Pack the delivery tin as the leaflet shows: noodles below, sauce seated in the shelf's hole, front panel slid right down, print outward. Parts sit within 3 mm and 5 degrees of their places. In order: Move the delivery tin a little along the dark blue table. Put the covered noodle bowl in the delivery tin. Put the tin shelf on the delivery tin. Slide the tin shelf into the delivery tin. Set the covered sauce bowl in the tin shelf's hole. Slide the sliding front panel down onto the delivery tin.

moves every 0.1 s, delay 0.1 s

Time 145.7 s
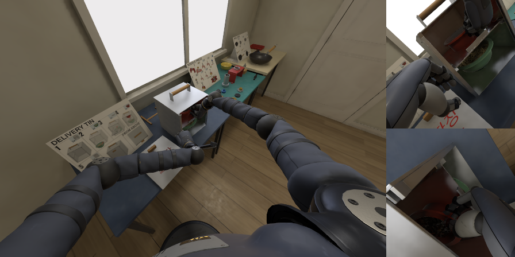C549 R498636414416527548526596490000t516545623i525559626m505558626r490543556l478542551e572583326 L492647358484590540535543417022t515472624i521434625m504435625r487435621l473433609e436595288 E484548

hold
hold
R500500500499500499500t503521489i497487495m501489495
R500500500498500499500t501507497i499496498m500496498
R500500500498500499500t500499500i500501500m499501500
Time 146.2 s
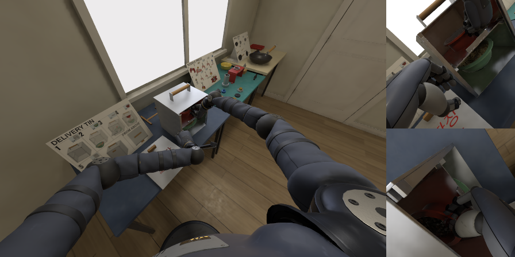C549 R498636415417529547527596488000t516544623i524559626m505559627r490543556l478542551e571583327 L492647358484590540535543417022t515472624i521434625m504435625r487435621l473433609e436595288 E484548

R500499500498501499500t500498500i500502500m499502500
R500499499498501499500t500497500i500503500m500503500
R500499500498500499500t500496500i500504500m500504500
R500499500498500499500t500489501i500506499m501506499r500498504l500499504
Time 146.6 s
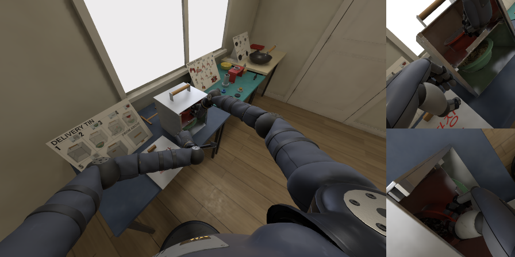C549 R498636414417531547528595485007t515541623i525563626m504562627r490543556l478542551e570582327 L492647358484590540535543417022t515472624i521434625m504435625r487435621l473433609e436595288 E484548

R501498499t500489501i499503499m501503499l500499503
R507498495499500499500m501501499r500498506l501498505
R515498492i500499500l500500503
R521495488t500498500i500499500r500500504l500500503
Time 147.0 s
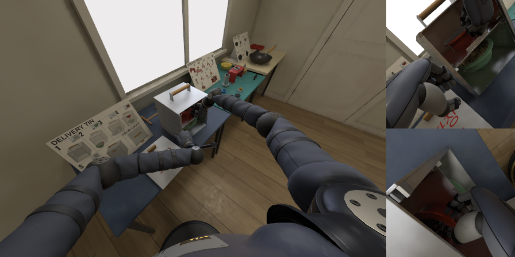C549 R501636413418533546529594484020t515530624i524566625m506565626r490541562l478540556e574581327 L492647358484590540535543417022t515472624i521434625m504435625r487435621l473433609e436595288 E484548

R524492486m501500500r500500502l500500503
R528491483r500500502l500500502
R530492481r500500502
R533492481l501500501
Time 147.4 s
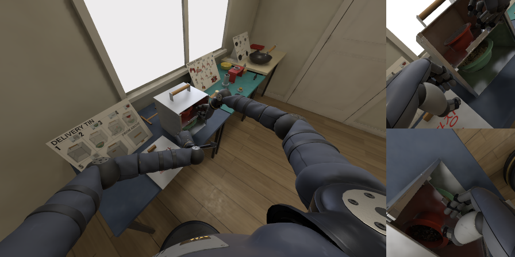C549 R513632406418533547529594484021t515529624i524565625m507565626r490541565l478540558e590580322 L492647358484590540535543417022t515472624i521434625m504435625r487435621l473433609e436595288 E484548

R533493481
R528495483
R520497488l500499501
R510499494
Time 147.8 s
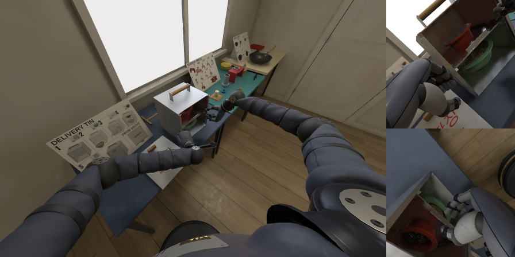C549 R526630399418533547529594484021t515529624i524565625m507565626r490541566l479540559e602578316 L492647358484590540535543417022t515472624i521434625m504435625r487435621l473433609e436595288 E484548

hold
hold
hold
hold
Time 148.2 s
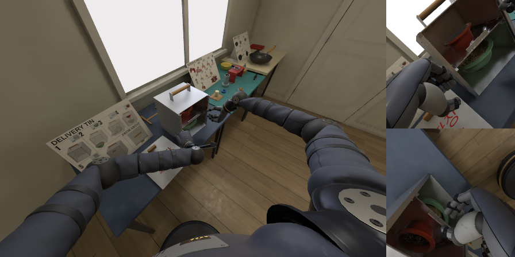C549 R527630398418533546529594484021t515529624i524565625m507565626r490541566l479539560e603577315 L492647358484590540535543417022t515472624i521434625m504435625r487435621l473433609e436595288 E484548

hold
R494502490498503507500t500493501i500507500m500507500 L490499495502503500500
R488505481496505515500 L479498489503505500500
R486506477495506517500t500494500 L467497481505508500500
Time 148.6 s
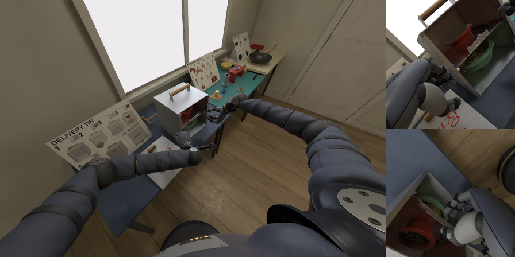C549 R524631394417526549518596480031t515524625i524570625m507570626r490541566l479539560e605579312 L488647356485589542531545416022t515472624i521434625m504435625r487435621l473433609e429595286 E484548

R485505477494506517500 L459495476507510500500e443491483
R485506478494506517500 L455495474507511500500e440486479
R484506479494507516500 L455495475507512500500e442485473
R484506479493507516500 L455496475507512500500e445485468
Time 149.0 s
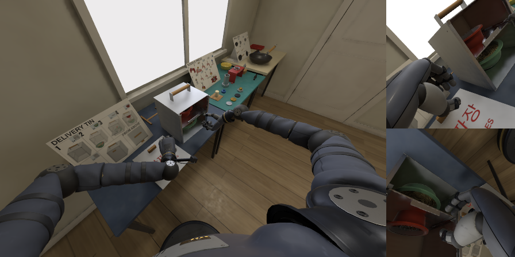C549 R518633385417510556491595470035t515522624i524572625m507572626r490541566l479539560e609584307 L470644345493584554517554418022t515472624i521434625m504435625r487435621l473433609e405590277 E484548

R483505479493507516500 L455495476507511500500e449483464
R483505480493507515500 L455495475507511500500e453482460
R482504481492507515500 L455495475507512500500e457480456
R481505481491508515500 L455495475507512500500e461479453
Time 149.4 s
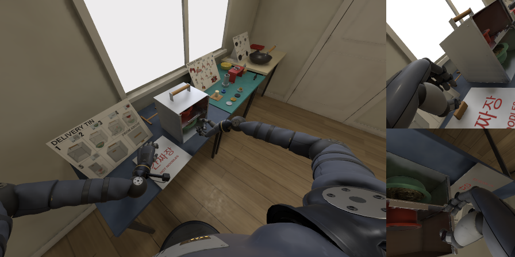C549 R510635377423499564466586461035t515522624i524572625m507572626r490541566l479539560e610590303 L451642335503578563503563422022t515472624i521434625m504435625r487435621l473433609e384582259 E484548

R480505481491508515500 L455495476507511500500e467480451
R481504482491508514500 L455496476508511500500e473480452
R481504482491508514500 L455495476508512500500e479482451
R480504483491508514500 L456495475507512500500e483485448
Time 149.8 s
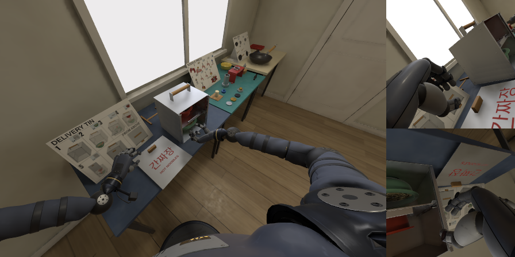C549 R502636369433493574444570456035t515522624i524572625m507572626r490541566l479539560e608597299 L432639324514570570490571431022t515472624i521434625m504435625r487435621l473433609e372573237 E484548

R480504484490509513500 L457496476507511500500
R480503484489509513500 L464497481506509500500
R480503485489508512500 L475498486504507500500
R480504486489508512500 L488498493
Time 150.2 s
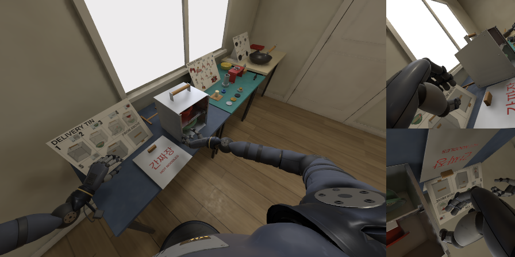C549 R494638363445494583426550454035t515522624i524572625m507572626r490541566l479539560e604602297 L416638315523564573480577439022t515472624i521434625m504435625r487435621l473433609e369568222 E484548

R479503487489509512500
R479503487488509511500
R479502488488509511500
R480502488487509511500
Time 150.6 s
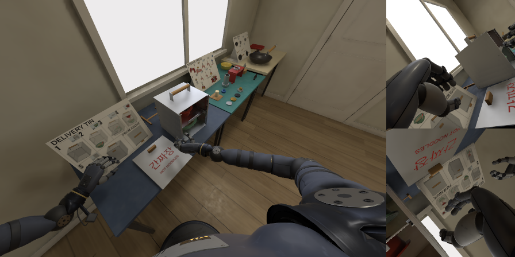C549 R485639357457502590413528459035t515522624i524572625m507572626r490541566l479539560e598608297 L416637314524564573480577439022t515472624i521434625m504435625r487435621l473433609e368567221 E484548

R480502488487509510500 L500500500
R480502490487509510500
R480502491487509510500
R480502492486509509500
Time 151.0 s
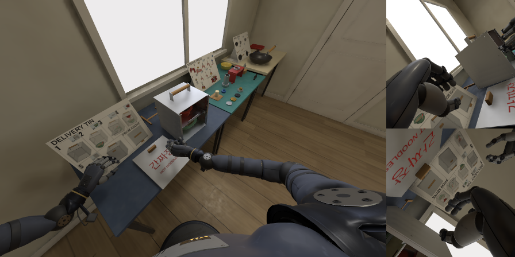C549 R477641353469515594406506468035t515522624i524572625m507572626r490541566l479539560e590614296 L416637314524564573480577439022t515472624i521434625m504435625r487435621l473433609e368567222 E484548

R480502492486509508500
R480502493486508508500
R481502494486508508500
R481502495486509508500
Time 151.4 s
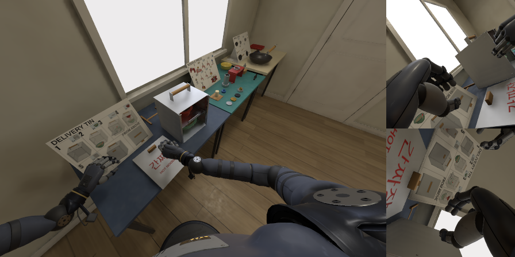C549 R469643349478532592402489481035t515522624i524572625m507572626r490541566l479539560e581619295 L416637314524564573480577439022t515472624i521434625m504435625r487435621l473433609e368567222 E484548

R481502495485509507500
R482502496484509507500
R482501498485509506500
R482502499485508506500
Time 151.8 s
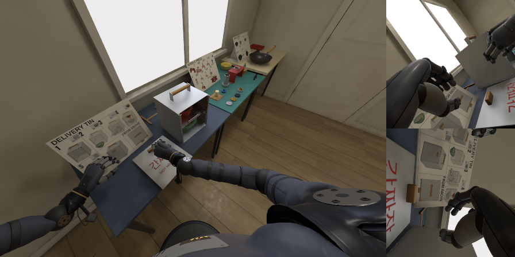C549 R461644347487552585403476499035t515522624i524572625m507572626r490541566l479539560e570622294 L416637314524564573480577439022t515472624i521434625m504435625r487435621l473433609e368567222 E484548

R483502500484508506500
R484502501484508505500
R484503501484508504500
R485503502484508504500
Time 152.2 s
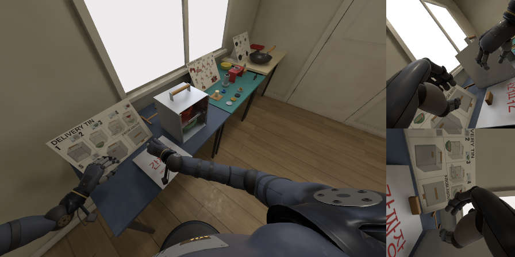C549 R454646347492570571406471517035t515522624i524572625m507572626r490541566l479539560e559623294 L416637314524564573480577439022t515472624i521434625m504435625r487435621l473433609e368567222 E484548

R485503503483508504500
R486503505483508504500
R486503505483508503500
R487503506483507502500
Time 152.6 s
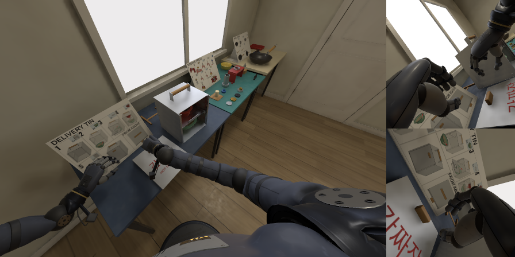C549 R447649348495586551410474536035t515522624i524572625m507572626r490541566l479539560e549622295 L416637314524564573480577439022t515472624i521434625m504435625r487435621l473433609e368567222 E484548

R487503508483507502500
R489504509483507502500
R489505509483506501500
R490505511482506501500e481483515
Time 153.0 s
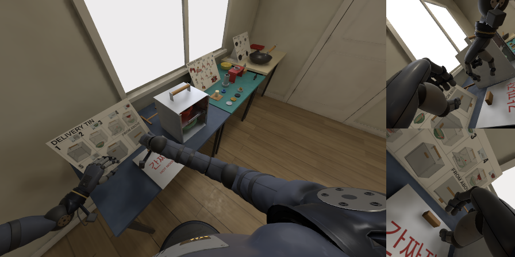C549 R442651351498596528415484551035t515522624i524572625m507572626r490541566l479539560e538618298 L416637314524564573480577439022t515472624i521434625m504435625r487435621l473433609e368567222 E484548

R490506512482506500500e483476522
R491507516484506500500e483473523
R491508518486505500500e481473520
R492509521491503500500e482475516
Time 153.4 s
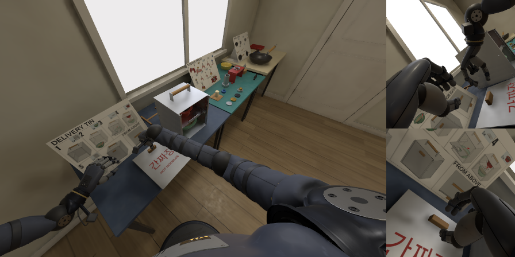C549 R438655356500600503420498560035t515522624i524572625m507572626r490541566l479539560e530607307 L416638314524564573480577439022t515472624i521434625m504435625r487435621l473433609e368567222 E484548

R493509520e485480511
R497506513e492489506
Re498497502
R501500501
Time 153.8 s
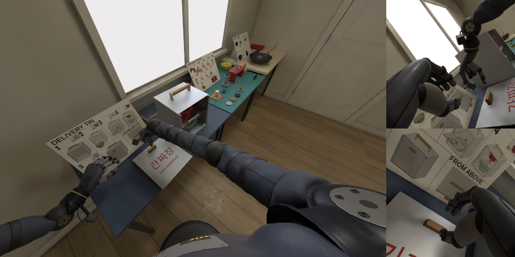C549 R436657362500600500421500561035t515522624i524572625m507572626r490541566l479539560e526601310 L416637314524564573480577439022t515472624i521434625m504435625r487435621l473433609e369567221 E484548

hold
hold
R500506500e502498500
R501513499500500501500e502498502
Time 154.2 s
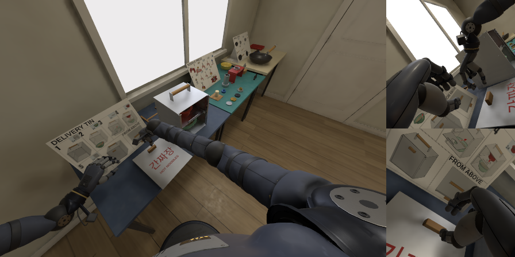C549 R436658362500600500421500561035t515522624i524572625m507572626r490541566l479539560e526601310 L416637314524564573480577439022t515472624i521434625m504435625r487435621l473433609e368567222 E484548

R502518499501500501500e502499501
R502522499501500501500e499500500
R500523499e496498499
R500522499e493497499
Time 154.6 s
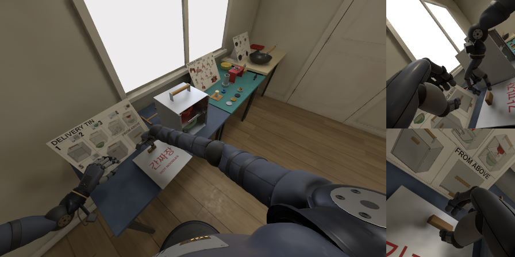C549 R436668362498600501421498561035t515522624i524572625m507572626r490541566l479539560e525600310 L416638314524564573480577439022t515472624i521434625m504435625r487435621l473433609e368567222 E484548

R500519500e492497498
R500515500e492497498
R500508500e495498499
Re499499500
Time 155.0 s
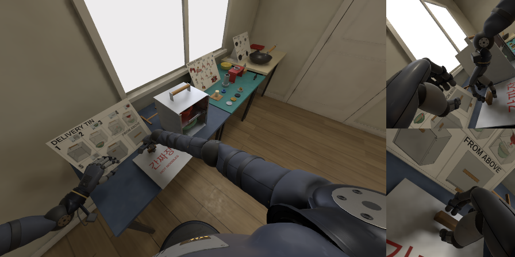C549 R436674362498600501421498561035t515522624i524572625m507572626r490541566l479539560e522599310 L416637314524564573480577439022t515472624i521434625m504435625r487435621l473433609e368567222 E484548

hold
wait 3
R501501500
hold
hold
